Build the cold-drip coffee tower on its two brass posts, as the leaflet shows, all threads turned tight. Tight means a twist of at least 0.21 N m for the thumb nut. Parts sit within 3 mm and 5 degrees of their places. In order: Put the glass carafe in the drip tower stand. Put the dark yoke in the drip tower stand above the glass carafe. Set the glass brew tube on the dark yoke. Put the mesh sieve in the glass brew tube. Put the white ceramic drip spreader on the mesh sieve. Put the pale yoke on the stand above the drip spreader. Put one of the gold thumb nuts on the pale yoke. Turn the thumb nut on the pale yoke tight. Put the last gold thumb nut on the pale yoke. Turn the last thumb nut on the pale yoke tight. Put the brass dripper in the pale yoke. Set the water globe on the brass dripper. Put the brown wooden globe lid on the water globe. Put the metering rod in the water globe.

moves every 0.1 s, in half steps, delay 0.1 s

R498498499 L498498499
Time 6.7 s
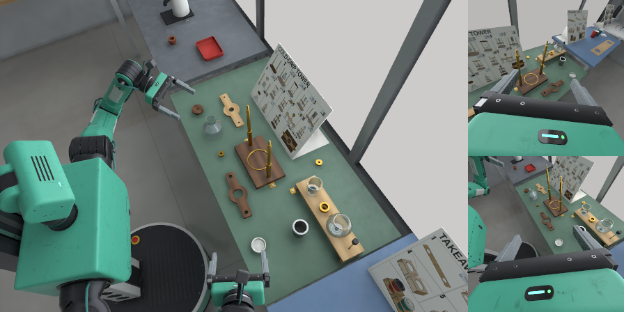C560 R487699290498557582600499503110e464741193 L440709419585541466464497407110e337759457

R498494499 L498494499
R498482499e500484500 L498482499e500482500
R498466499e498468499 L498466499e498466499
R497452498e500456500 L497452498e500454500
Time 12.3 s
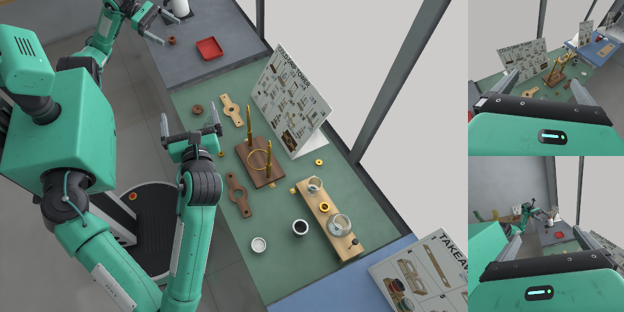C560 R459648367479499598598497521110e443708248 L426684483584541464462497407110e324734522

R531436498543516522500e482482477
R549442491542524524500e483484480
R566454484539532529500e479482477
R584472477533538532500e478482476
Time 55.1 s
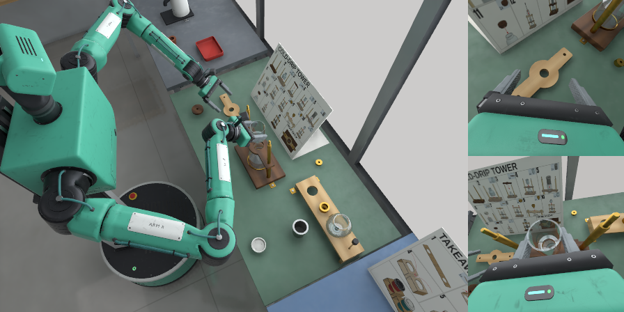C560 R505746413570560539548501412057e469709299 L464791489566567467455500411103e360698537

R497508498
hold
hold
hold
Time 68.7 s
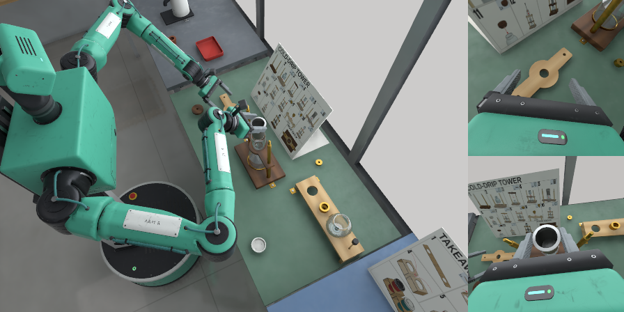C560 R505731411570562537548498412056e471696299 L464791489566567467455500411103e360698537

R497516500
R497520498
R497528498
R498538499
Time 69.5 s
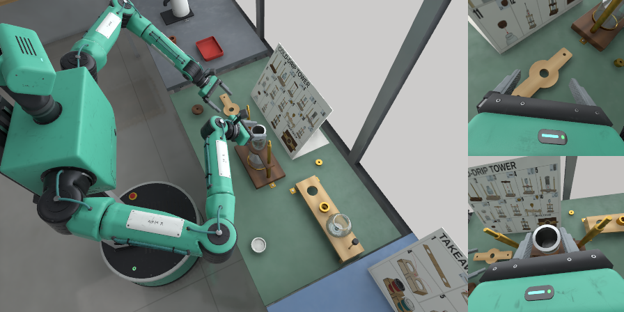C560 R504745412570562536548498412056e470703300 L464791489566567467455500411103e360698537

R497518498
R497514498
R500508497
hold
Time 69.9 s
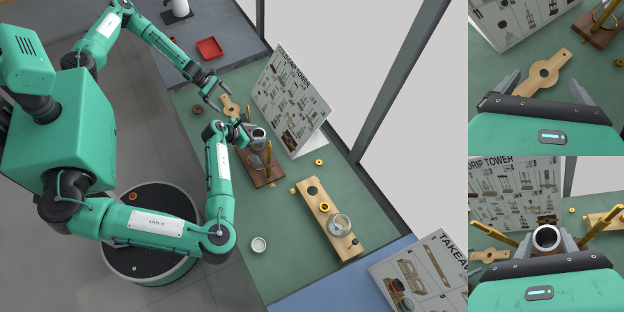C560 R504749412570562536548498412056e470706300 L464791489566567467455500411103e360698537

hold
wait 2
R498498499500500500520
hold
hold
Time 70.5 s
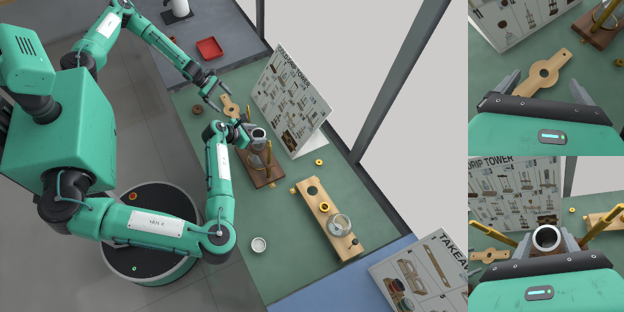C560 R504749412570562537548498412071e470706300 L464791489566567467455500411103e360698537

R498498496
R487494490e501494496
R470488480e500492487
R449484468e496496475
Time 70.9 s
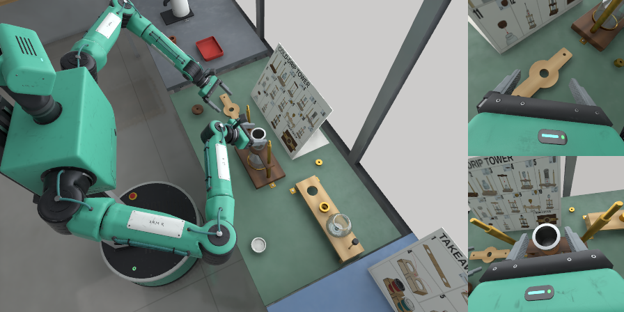C560 R503749411570562536548498412076e470706299 L464791489566567467455500411103e360698537

R436484452502502501500e493498462
R443498436502504501500
R466520418500506500500
R489540404500508500500
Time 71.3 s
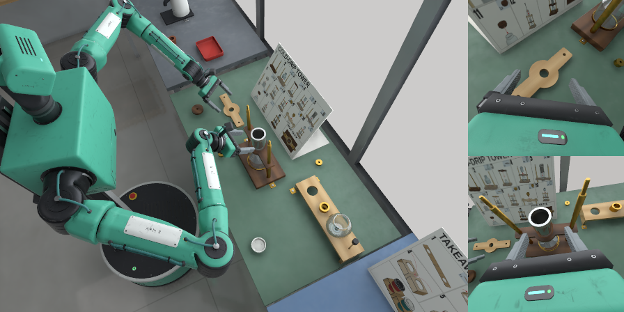C560 R491747400570561536546499411076e468705291 L463791489566567467455500411103e360698537

R499546400500510503500
R499548400500510503500
R501548401500512500500
R501550401500510500504
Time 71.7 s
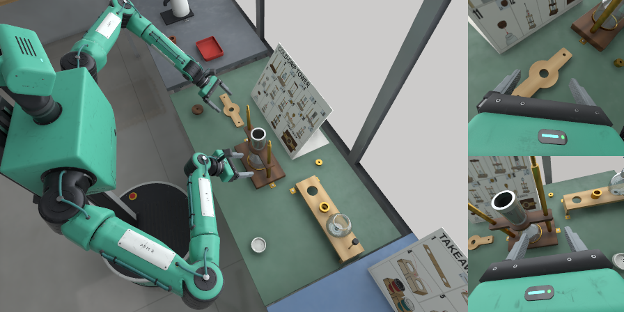C560 R491757379572562531540499408076e461709274 L464791489566567467455500411103e361698537

R502550400499510502500
R501548401499510502500
R501548401500510500500
R501550401502510501500
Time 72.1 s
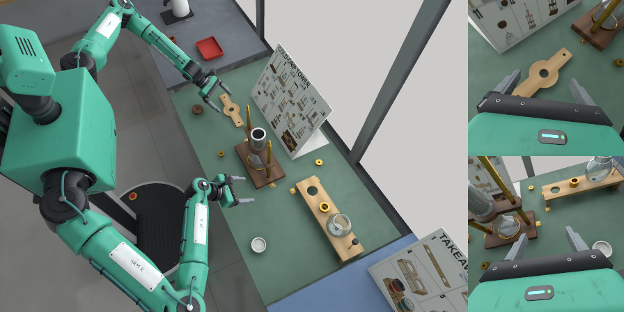C560 R491768358574563525533499406080e450711257 L464791489566567467455500411103e361698537

R501550401502512501500
R499550400499512502500e448490446
R499548400499510502500e448486452
R501546404500510500500e449488455
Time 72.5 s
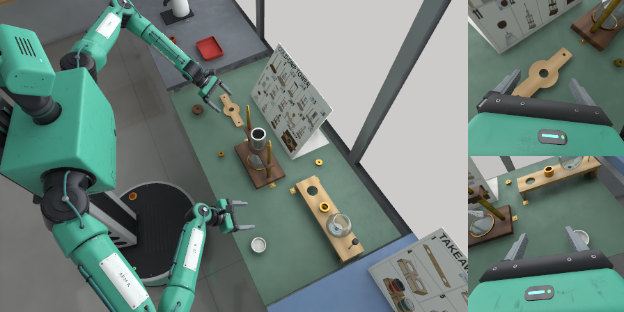C560 R492779337575563519525499403080e438710244 L463791489566567467455500411103e361698537

R499546410500510500500e454490461
R500538426499508502500
R499524447499506502500
R500514470
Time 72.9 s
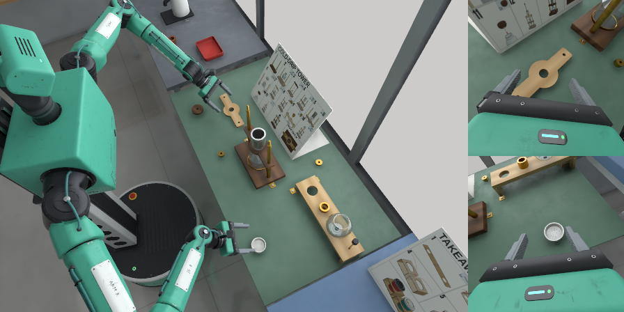C560 R492787320576564514519499402080e428708235 L463791489566567467455500411103e361698537

hold
R498500496
hold
R498498499
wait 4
R499498502
hold
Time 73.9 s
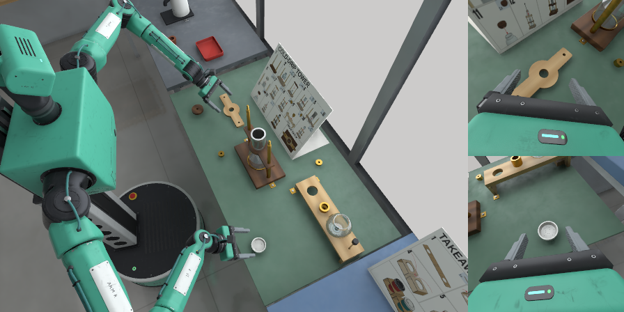C560 R492789317576564513518499402080e426707234 L464791489566567467455500411103e361698537

R499498502
hold
hold
R512510501
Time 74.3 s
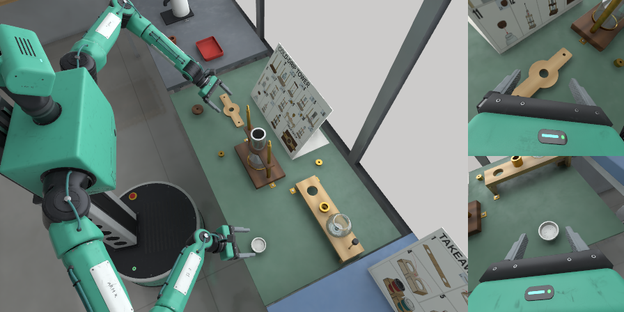C560 R492789318576564513518499402080e426707234 L464791489566567467455500411103e361698537

R523522502
R530528503
R528530503
R522530501
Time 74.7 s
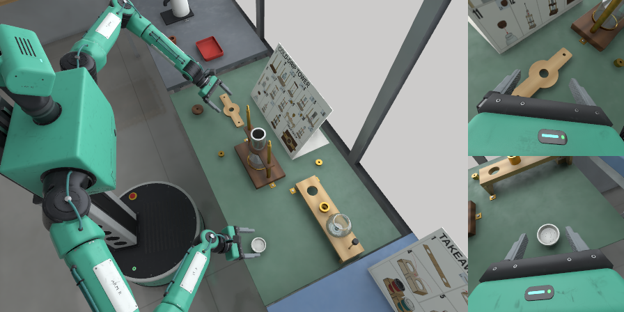C560 R497794318576564513518499402080e428710236 L464791489566568467455500411103e361698537

R516528502
R509524502
R506520502
R503510500
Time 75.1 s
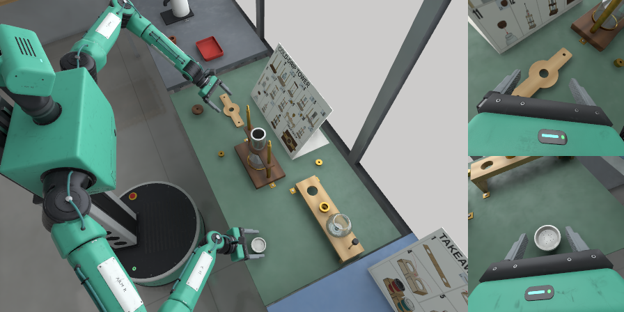C560 R500800319576564514518499402080e431713239 L464791489566568467455500411103e361698537

hold
hold
R498498499500500500465
hold
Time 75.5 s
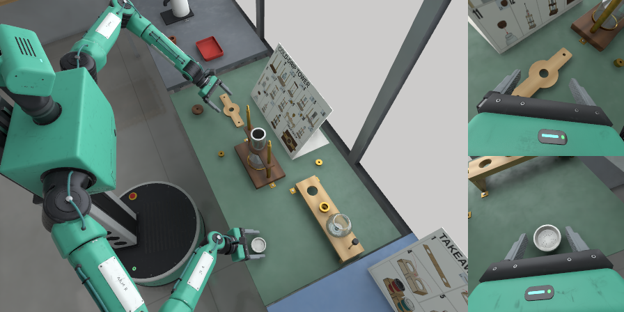C560 R501801319576564514518499402079e431714240 L463791489566567467455500411103e361698537

hold
hold
R498492499
R498480499
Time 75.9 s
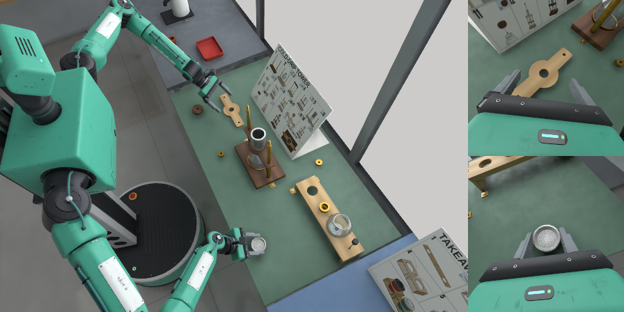C560 R501800319576564513519499402055e431714240 L464791489566567467455500411103e361698537

R498468499
R498460499
R498458499
R498462499
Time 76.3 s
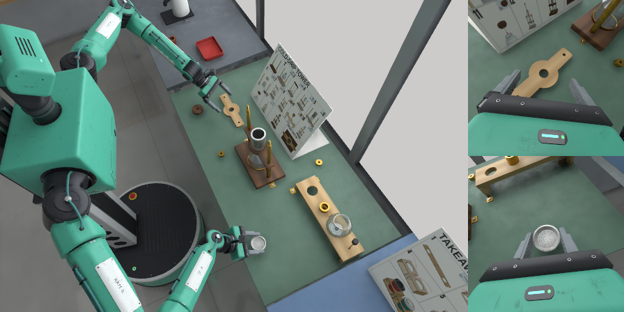C560 R501794319576564514518499402055e430711238 L464791489566567467455500411103e361698537

R500472500
R500486500
hold
R498498499
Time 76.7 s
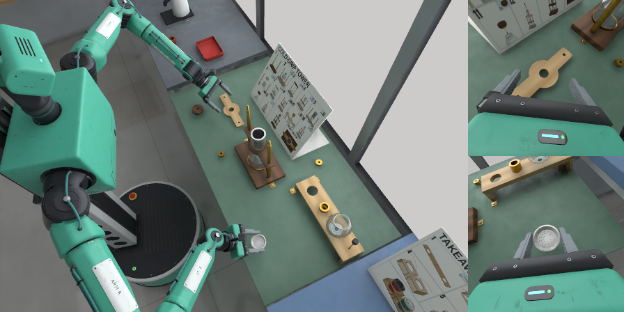C560 R501789318576564514518499402055e430708237 L464791489566568467455500411103e361698537

hold
R496492509
R494482525501498498500
R488468546501494498500
R485456564500492500500e532494524
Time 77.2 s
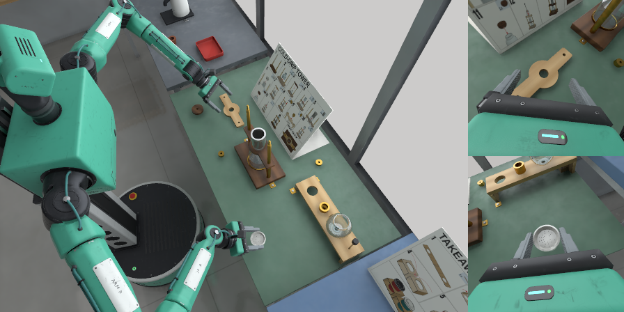C560 R500787322576563515519499402055e430709237 L464791489566567467455500411103e361698537

R483446580498492499500
R483442587498490499500
R481440590500490500500
R481438590500490500500
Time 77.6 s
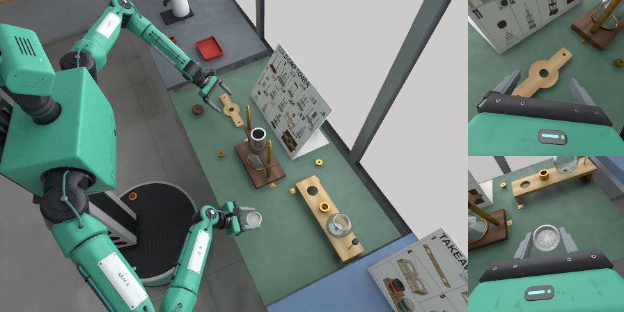C560 R497776339575563519526498403055e438708243 L464791489566568467455500411103e361698537

R479436592500490500500
R481438590500490500500
R479440592500490500500e557490564
R482440589500490500500e556484569
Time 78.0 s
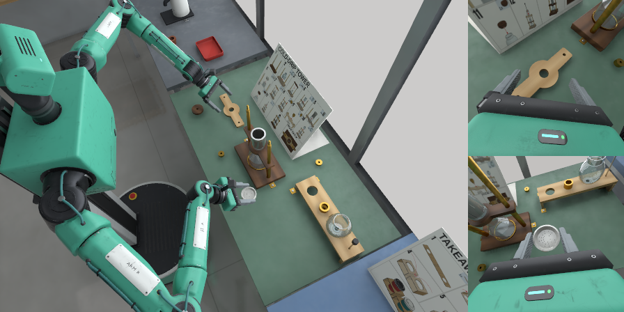C560 R493764359573564524533499406055e448708254 L464791489566568467455500411103e361698537

R481438590500490500500
R479440589501490498500
R478440591501490498500
R482440589500490500500
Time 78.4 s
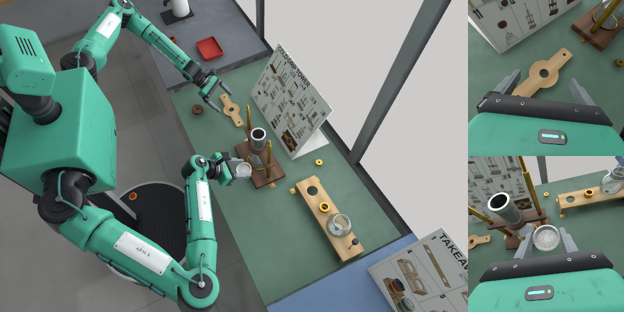C560 R489751379571563530540499408055e460705269 L464791489566567467455500411103e361698537

R485440588500490500500
R489442586500490500500
R503452580500492500500
R526468566501494498500
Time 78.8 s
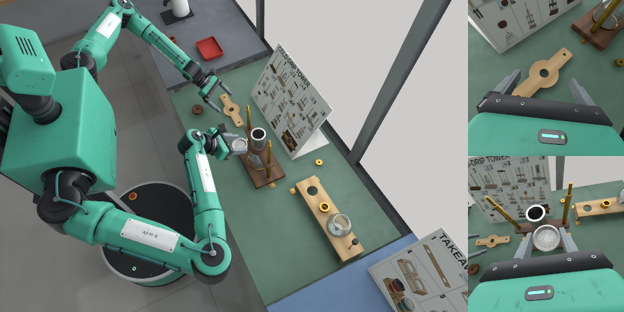C560 R487739398569564535546499411055e468700287 L464791489566567467455500411103e360698537

R545482550
R554494538
R556500529
R552504524
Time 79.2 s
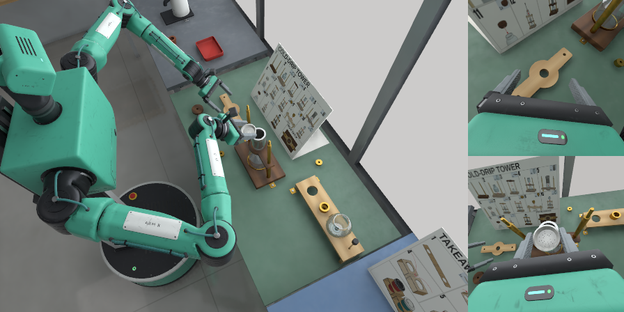C560 R497736409568564536548499412055e471698297 L464791489566568467455500411103e360698537

R539508514
R520514507
R504516501
R500516497
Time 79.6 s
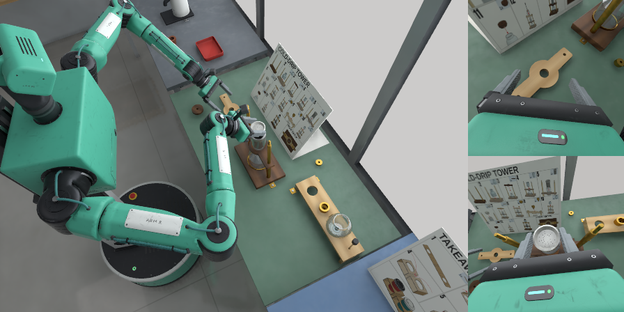C560 R504739412568563536548499412055e471698300 L464791489566567467455500411103e360698537

R498512496
hold
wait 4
R498498496
hold
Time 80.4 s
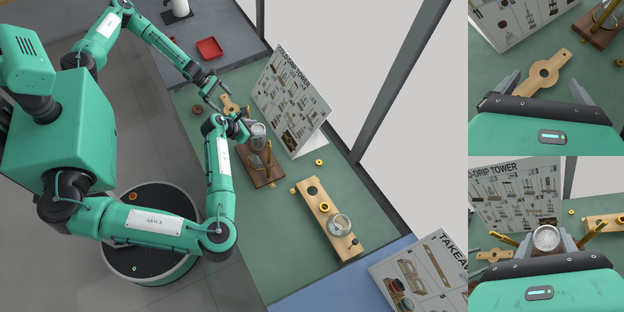C560 R504741412568563536548499412055e471700300 L464791489566567467455500411103e360698537

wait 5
R500496497
hold
R500500497499500502500
R498506499
R498510499500500503500
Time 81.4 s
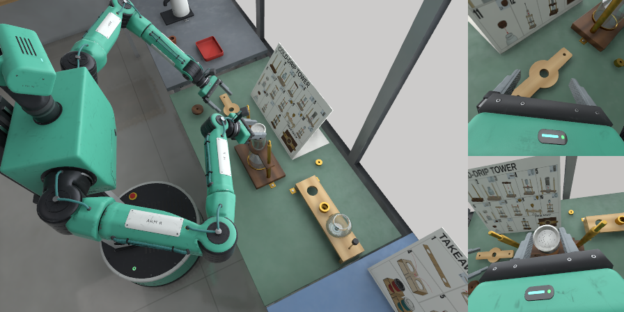C560 R504741411568564536548499412055e471700300 L464791489566567467455500411103e360698537

R498514499
R500514497
R498514496
R498510496
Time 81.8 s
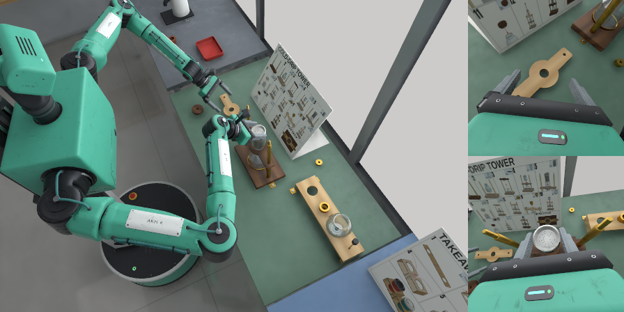C560 R505744412567565536548499412055e471701300 L464791489566567467455500411103e360698537

R498506499
hold
hold
hold
